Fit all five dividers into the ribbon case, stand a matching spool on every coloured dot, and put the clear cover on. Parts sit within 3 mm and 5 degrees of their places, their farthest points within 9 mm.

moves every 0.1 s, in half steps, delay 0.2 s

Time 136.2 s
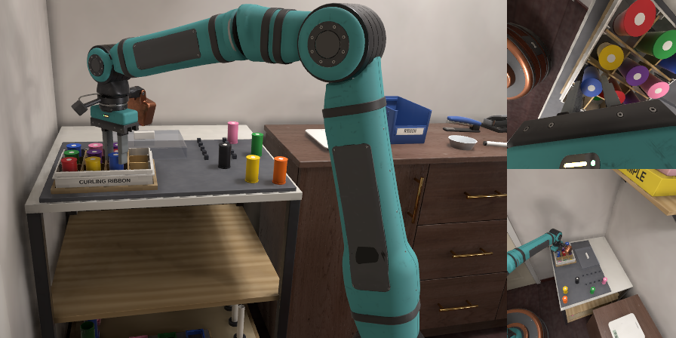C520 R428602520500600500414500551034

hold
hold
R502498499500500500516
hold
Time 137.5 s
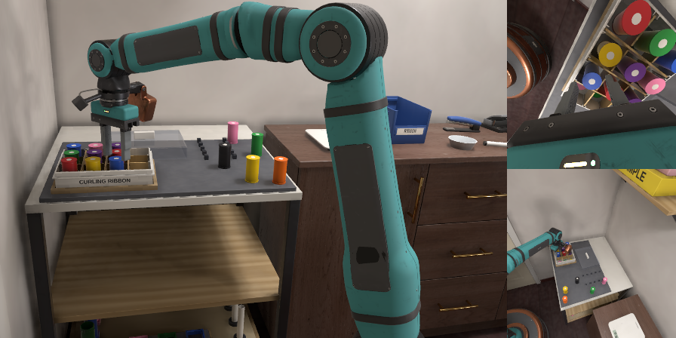C520 R429597520500600500414500551050

R627486529
R634496532
R634500532
R635502534
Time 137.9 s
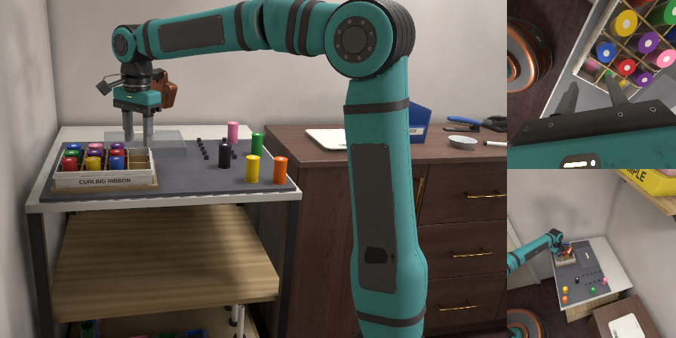C520 R444590523500600500414500551050

R634502532
R636500533
R636500533
R636500533
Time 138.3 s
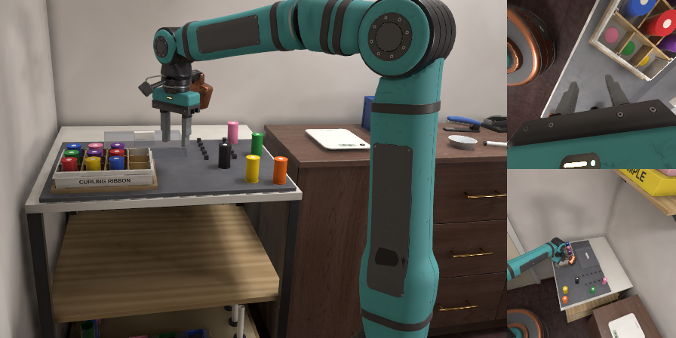C520 R466591529500600500414500551050

R634502532
R630502530
R624506529
R607510526
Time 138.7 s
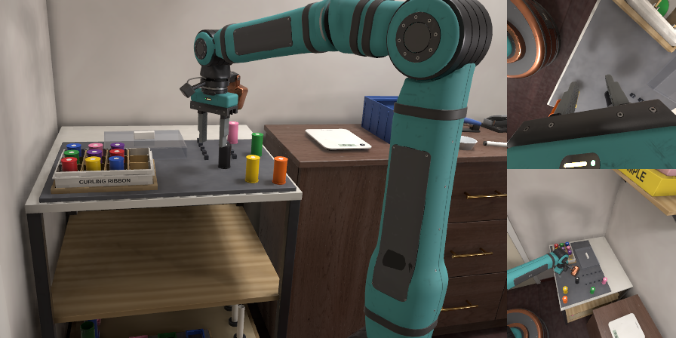C520 R488591534500600500414500551050

R588518522
R563524515
R540528509
R519522504
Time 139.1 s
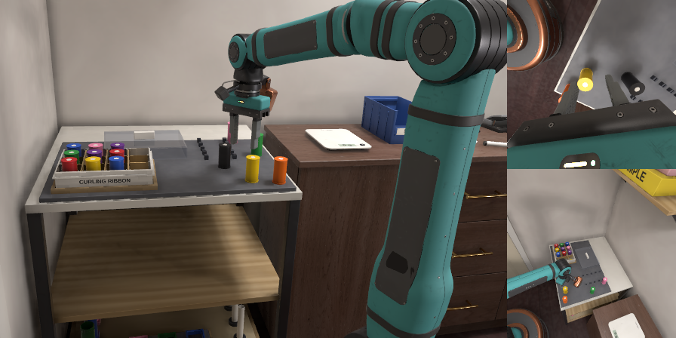C520 R506593538500600500414500551050

hold
R504504499
R502500499
hold
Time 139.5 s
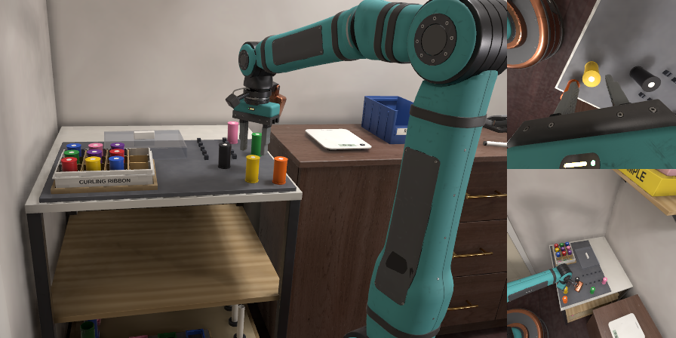C520 R511597539500600500414500551050

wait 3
R501498497
hold
hold
R499508498501502502500
R498520497
R498530497
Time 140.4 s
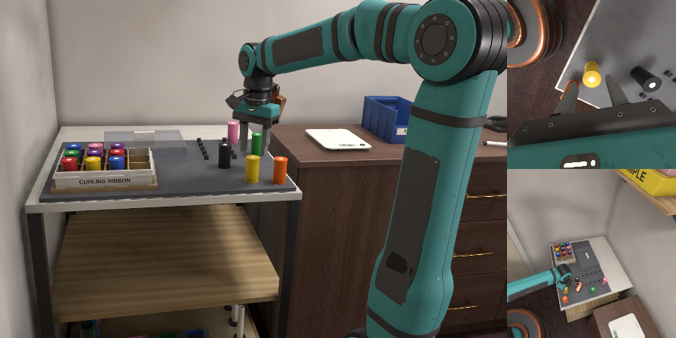C520 R512597539500600500414500551050

R501534497
R502530499
R502522499
hold
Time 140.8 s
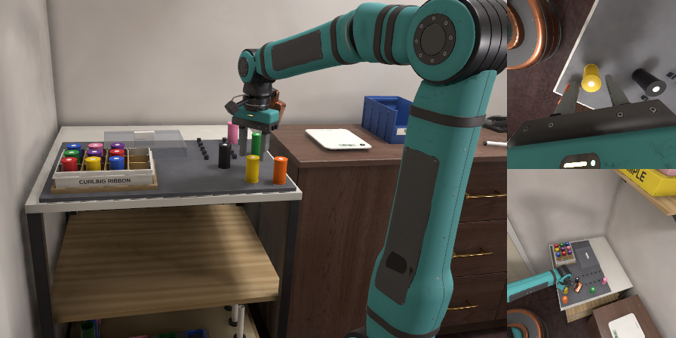C520 R511602539500600500415500552050

hold
hold
hold
R501498497500500500478
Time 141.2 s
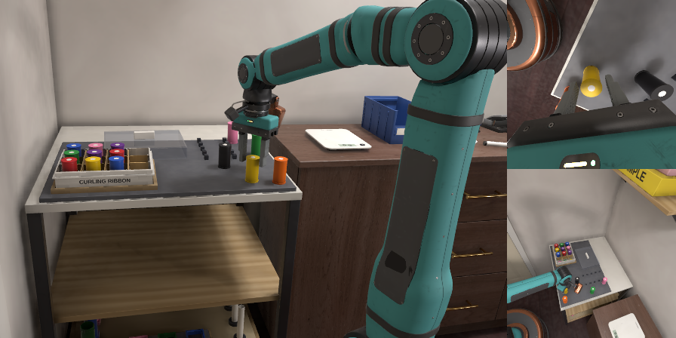C520 R511605539500600500415500552050

hold
hold
R502498499
R502488499
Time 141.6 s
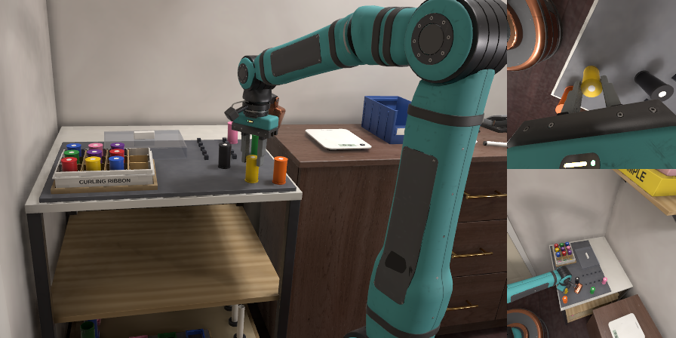C520 R511605539500600500415500552034

R499470498
R488446501
R471426503
R443422505
R414428508
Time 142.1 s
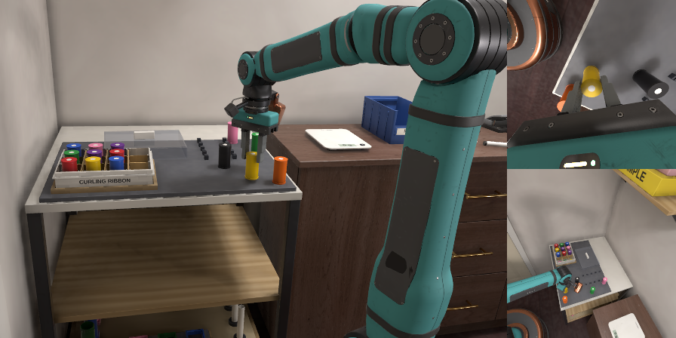C520 R511601539500600500415499552034

R389442511
R375456513
R368470513
R365482512
